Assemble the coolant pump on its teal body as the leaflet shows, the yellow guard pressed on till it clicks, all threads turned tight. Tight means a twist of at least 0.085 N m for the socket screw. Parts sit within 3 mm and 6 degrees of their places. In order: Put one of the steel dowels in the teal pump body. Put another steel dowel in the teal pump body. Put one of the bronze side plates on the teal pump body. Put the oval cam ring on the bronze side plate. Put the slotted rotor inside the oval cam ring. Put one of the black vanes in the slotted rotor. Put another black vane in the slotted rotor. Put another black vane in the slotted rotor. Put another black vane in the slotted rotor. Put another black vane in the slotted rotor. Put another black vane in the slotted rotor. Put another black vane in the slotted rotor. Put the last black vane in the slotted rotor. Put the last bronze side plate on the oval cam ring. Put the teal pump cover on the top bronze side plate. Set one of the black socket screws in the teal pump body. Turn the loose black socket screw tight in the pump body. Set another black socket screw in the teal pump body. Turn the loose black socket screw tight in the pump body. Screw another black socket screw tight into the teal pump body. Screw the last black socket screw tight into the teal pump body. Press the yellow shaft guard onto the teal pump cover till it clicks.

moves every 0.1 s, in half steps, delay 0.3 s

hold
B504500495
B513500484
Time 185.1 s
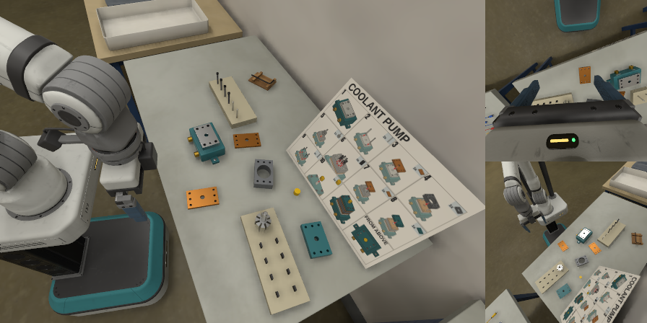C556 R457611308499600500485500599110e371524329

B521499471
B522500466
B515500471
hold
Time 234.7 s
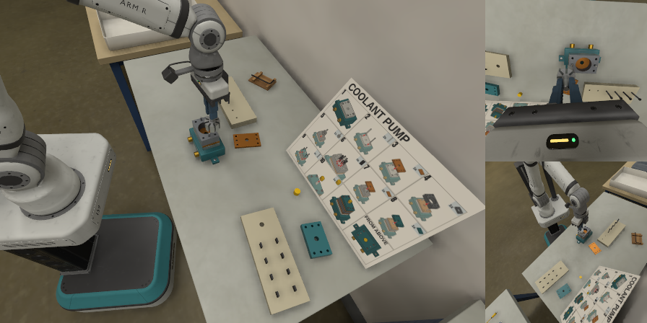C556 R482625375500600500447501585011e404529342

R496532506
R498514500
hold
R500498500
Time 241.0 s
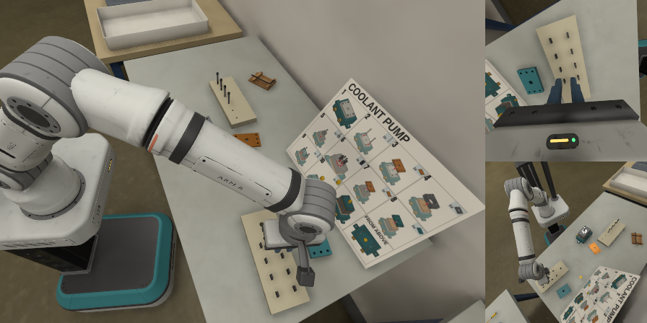C556 R531647288499600501401499487016e447557310

R510542486
R504528496498498500500
R500514498
hold
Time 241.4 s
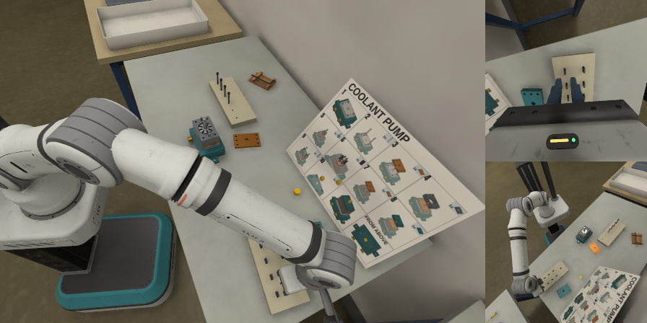C556 R539659274500600501404500472016e455571302

R500498500
hold
hold
hold
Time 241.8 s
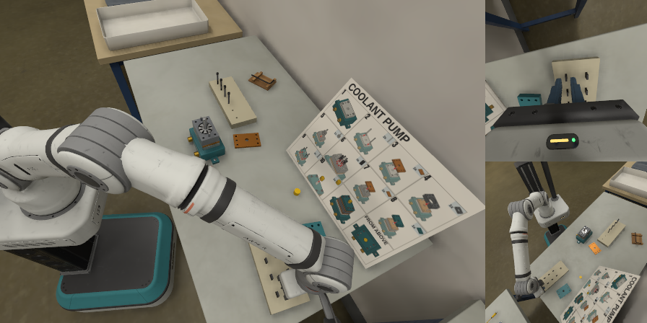C556 R539663273500600500404500471016e456573301

hold
R500508502
R500516502
R500518502
R500514500
R500508500
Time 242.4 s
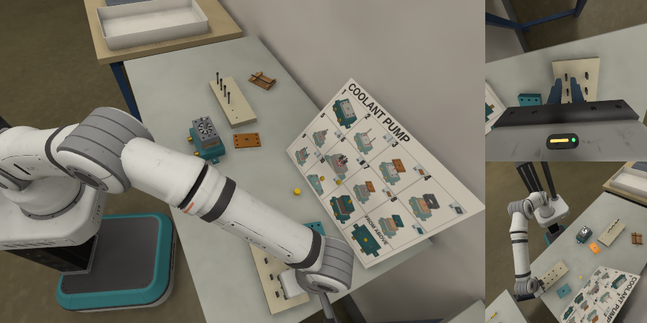C556 R539664274500600500404500471016e457573301

hold
R500500500500500500484
hold
hold
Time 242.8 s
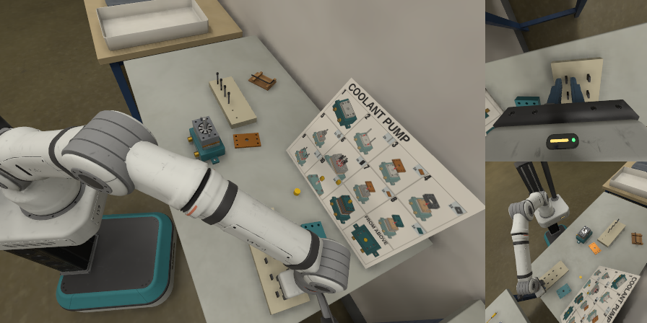C556 R540667274500600500404500471016e457575301

hold
hold
hold
hold
hold
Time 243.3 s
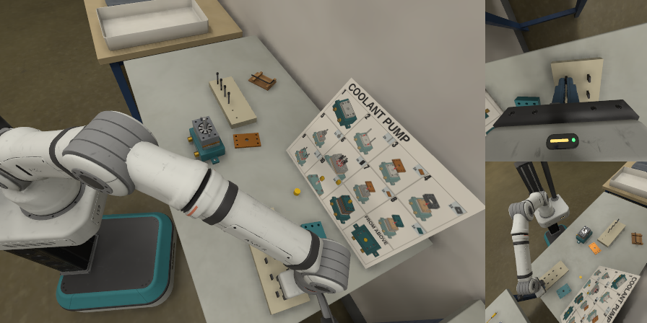C556 R540667274500600500404500471003e457575301

R500484500
R500466500
R498444502
R496430504500504500500
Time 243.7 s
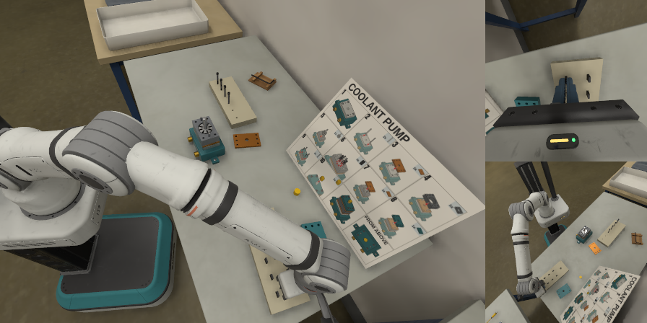C556 R540667274500600500404500471003e457575301

R492410516500508500500
R484394530500510500500
R472394554500510500500
R460406574502512500500
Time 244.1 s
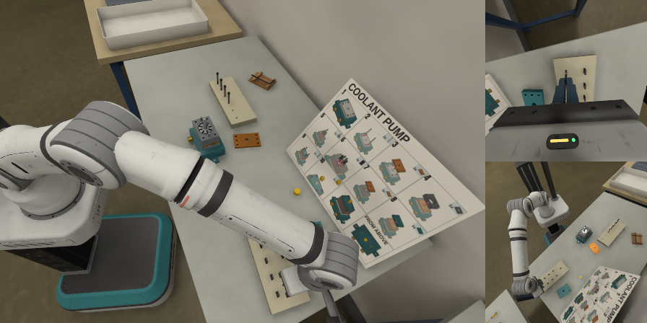C556 R539656274500600500404500472003e455570302

R451428592502514502500
R443448604500514502500
R441466612500516500500
R439476616502516500500
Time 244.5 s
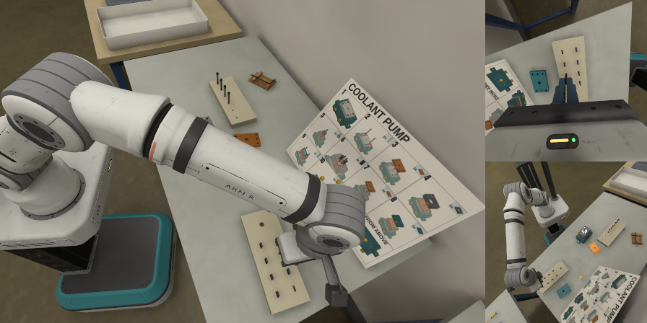C556 R534634285501600500402501480003e445556310

R437480616502516502500
R437482616502518502500
R439482616502518500500
R439482616502516500500
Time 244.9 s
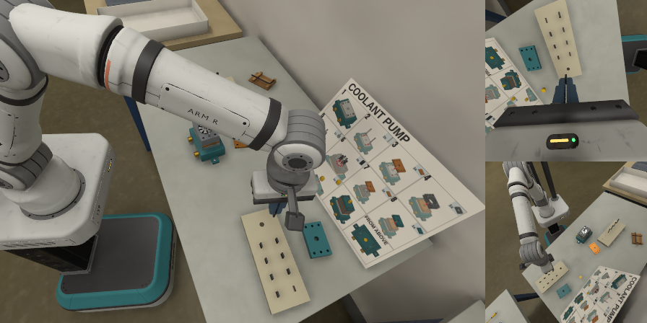C556 R521626309501600500400501491003e432542322

R439480616500516502500
R439480616500518502500
R439482616502518500500
R439484616502516500500
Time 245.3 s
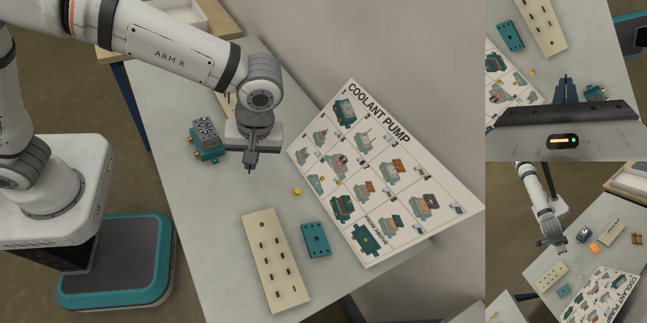C556 R508622334501600500400501504003e419534331

R439488616502514502500
R441498616502514502500
R445522606502514502500
R453546592502512500500
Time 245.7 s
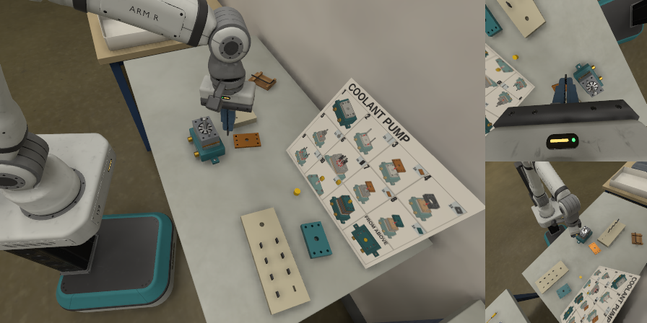C556 R494618359501600499402501517003e408530338

R466574570502512500500
R476592550502510500500
R486592528502508500500
R494578512500506500500
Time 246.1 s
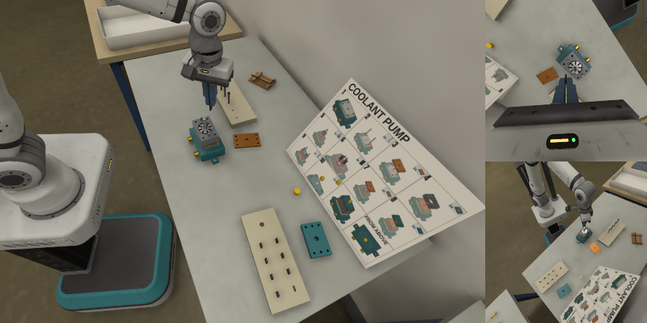C556 R482622381500600499404500527003e404529344

R498552502
R500530500
R500512500
hold
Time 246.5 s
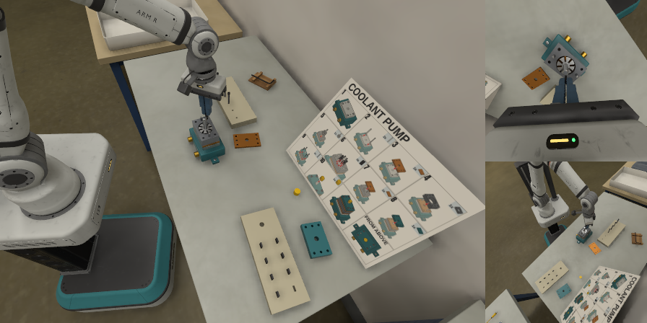C556 R479641388500600500406500533003e410532350

hold
hold
hold
hold
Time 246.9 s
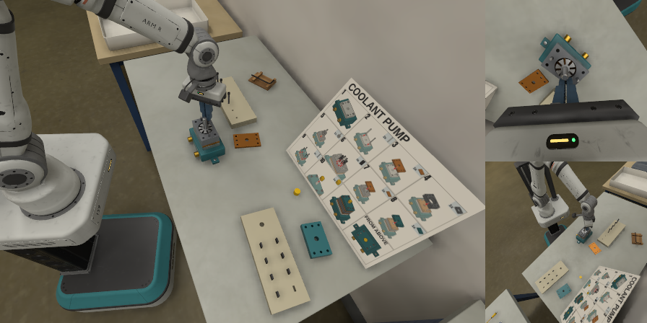C556 R479645388500600500406500534003e412533351

hold
R500502500496500502500
R500506502488500506500
R500508504480500508500
R500506502482500506500
R500506500
hold
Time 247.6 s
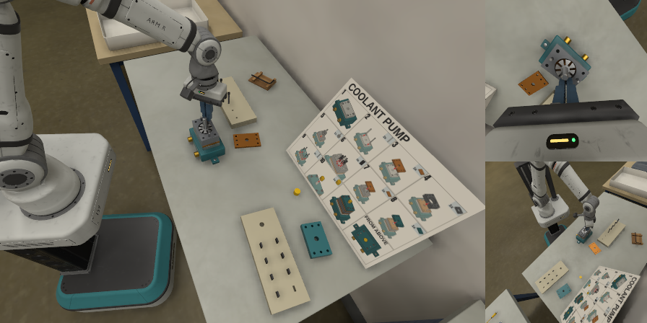C556 R479645389497600494406500534003e413534352

R500502500
R500502500
R502502500
hold
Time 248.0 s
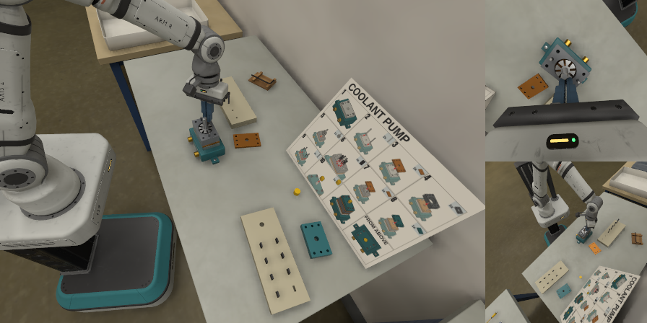C556 R479647389496599488406500534003e416536355

R502502504
R502504504504500498500
R500504502510500496500
R500502498512500496500
hold
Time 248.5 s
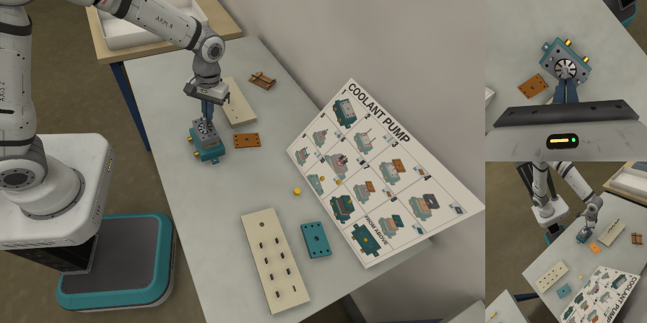C556 R479647389496599487406500534003e416536355

R500500500
hold
hold
hold
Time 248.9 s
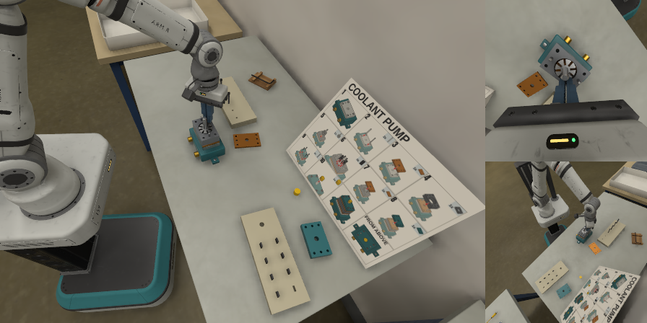C556 R479648389498600494406500534003e415535354

hold
R500502500
hold
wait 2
R498500500504500498500
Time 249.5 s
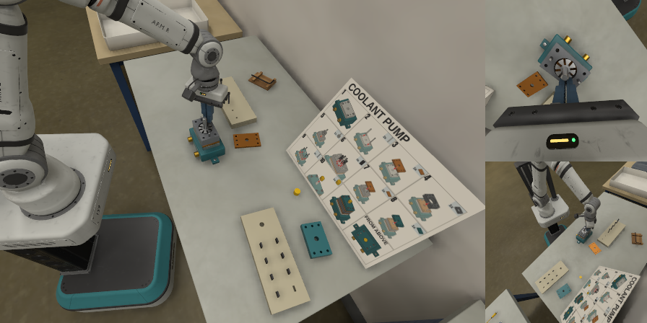C556 R479648389498600494406500534003e415535354

R498502498510500496500
R498504496512500496500
R498506498
R500510500
R500510502
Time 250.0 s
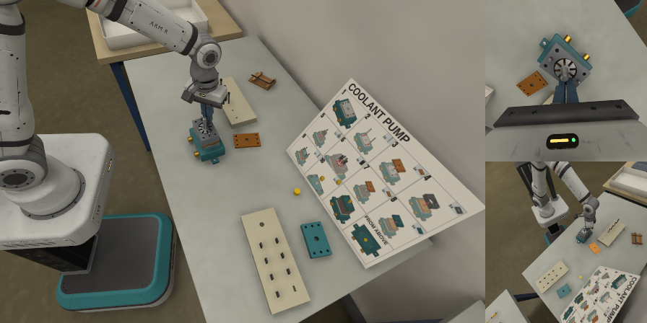C556 R479648389499600497406500534003e414535353

R500510500
R498508498
R498506500500500500510
R500502500500500500508
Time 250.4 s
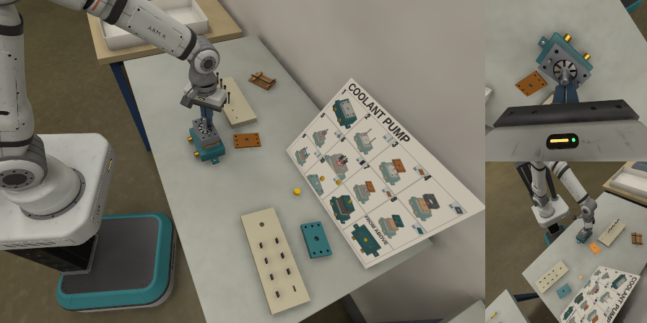C556 R479650389500600500406500534003e414535352

hold
hold
hold
hold
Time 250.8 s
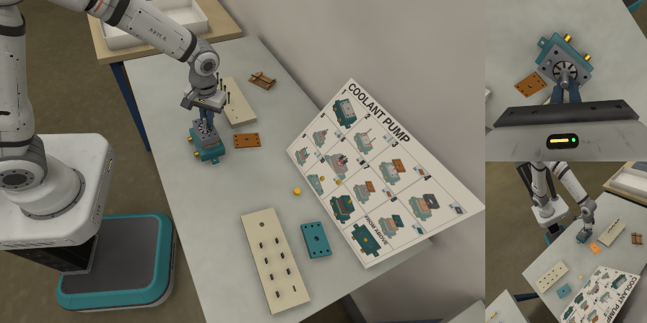C556 R479651389500600500406500534013e415535352

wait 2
R500484500
R500464498
R502438494500496500500
R506418486500492500503
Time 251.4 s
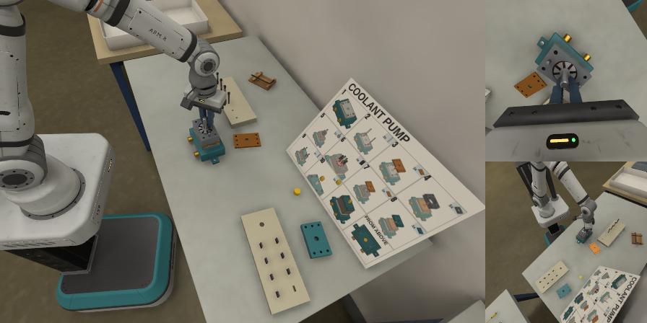C556 R479651389499600500406500534011e415535352

R514408466500492500503
R522410446500490500500
R534432420500488500500
R543458400498486500500
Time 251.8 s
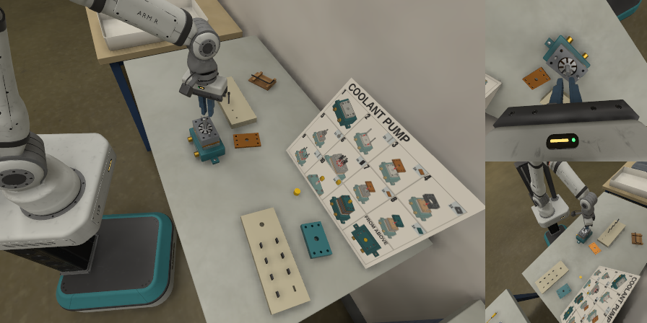C556 R480636386500600500405500530011e409532349

R549486386498486500500
R551506382500484500500
R551516380500482500503
R551520378498482500500
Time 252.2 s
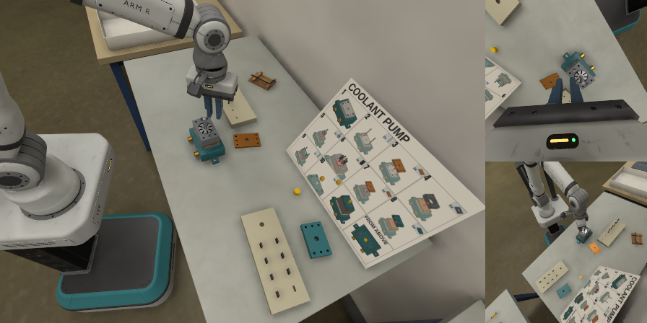C556 R487623368500600500402500521014e405530341

R551520378498482498500
R553520378498482498500
R553520378498482500500
R551522378498482500500
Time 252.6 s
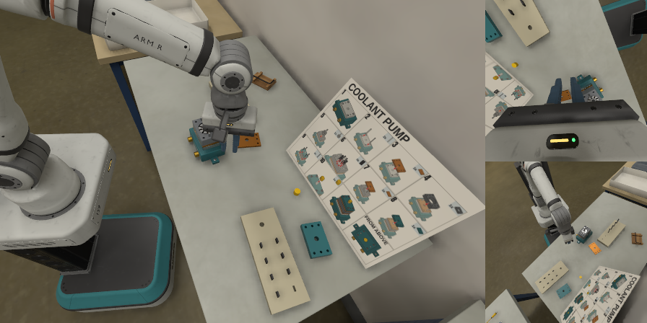C556 R498626342499600501400499508017e412531334

R551522378498482498500
R553520378498484498500
R553522380498484500500
R551528380498484500500
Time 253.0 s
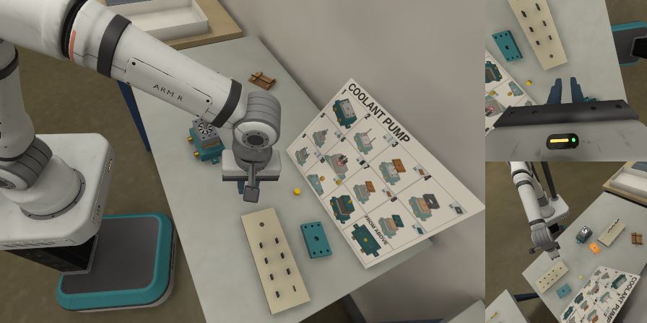C556 R509630315499600501400500494017e422536326

R549542384498484498500
R545558392498486498500
R538578412498486500500
R530594434498488500500
